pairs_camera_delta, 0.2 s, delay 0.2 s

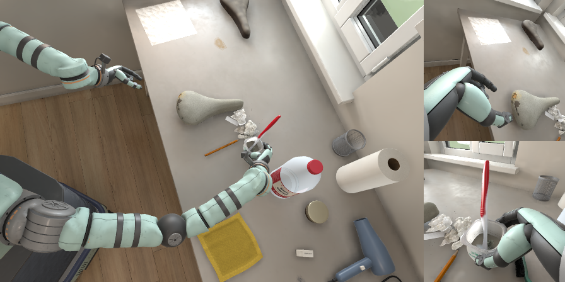R 155 28 1006, -38 -30 88, 90 -34 27, 54, tips 13 7 104, 18 73 105, 4 74 105. L -236 -190 883, 81 33 48, 20 61 -77, 30, tips 13 -10 104, 13 -68 105, 5 -37 62. Camera 975, 15 -34 -93

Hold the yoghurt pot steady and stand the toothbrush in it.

R: position x=-24 y=-3 z=-20 rotation rx=+0.3 ry=-0.7 rz=-1.7 grip=-15 thumb thumb_x=+0 thumb_y=+5 thumb_z=+0 index index_x=+0 index_y=-5 index_z=+0 middle middle_x=+0 middle_y=-1 middle_z=+0 | L: position x=+0 y=+0 z=+0 grip=-1 thumb thumb_x=+0 thumb_y=+0 thumb_z=+0 index index_x=+0 index_y=+0 index_z=+0 middle middle_x=+0 middle_y=+0 middle_z=+0
